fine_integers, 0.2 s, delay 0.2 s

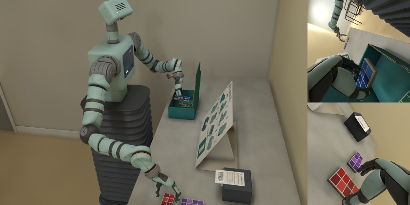R 386 -615 42, 0 -14 -99, 99 -10 2, 66, tips 13 0 105, 18 78 105, 3 78 105. L 359 99 106, 37 -5 -93, 4 100 -4, 39, tips 12 -13 104, 18 -66 105, 4 -64 105. Base. Camera 554 -1381 922, -22 84 -49, 98 21 -7
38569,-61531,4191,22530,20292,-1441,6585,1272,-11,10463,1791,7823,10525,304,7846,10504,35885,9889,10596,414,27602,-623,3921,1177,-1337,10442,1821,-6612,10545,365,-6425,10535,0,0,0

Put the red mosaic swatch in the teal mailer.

38530,-61457,2241,22532,20290,-1435,5646,1281,747,10466,1787,7235,10523,305,7468,10504,35913,9948,2738,415,27606,-617,2403,1375,-2738,10242,1716,-5412,10345,389,-6344,10531,-4,0,2
